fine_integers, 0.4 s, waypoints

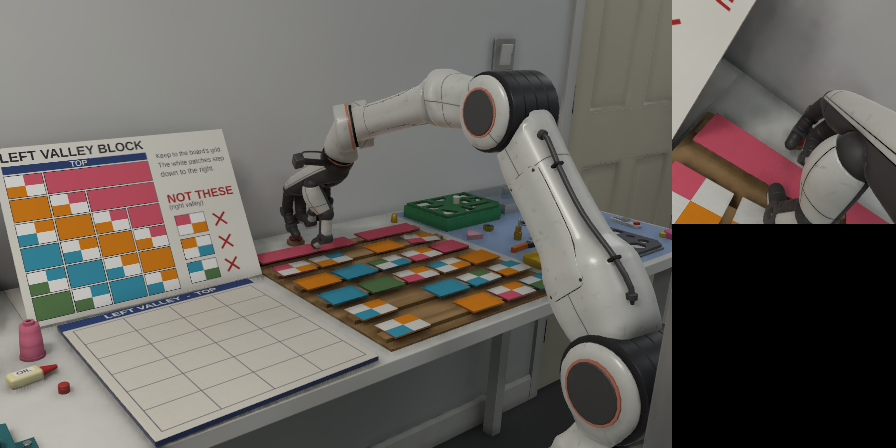R 819 -105 32, -2 -1 -100, 100 -5 -2, 34, tips 22 29 161, 22 105 163, 9 62 105, -14 57 94, -31 56 85. Base. Camera -243 666 479, 75 -60 -30, -62 -78 2
81943,-10456,3180,-22742,-21624,315,3359,2191,2851,16089,2215,10486,16258,868,6193,10547,-1435,5700,9363,-3061,5574,8504,0,0,0

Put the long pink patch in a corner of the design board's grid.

82026,-10485,1351,-22777,-21536,297,2928,2291,3251,15489,2315,10086,15658,915,6191,10552,-1443,5692,9401,-3012,5533,8497,-4,5,0
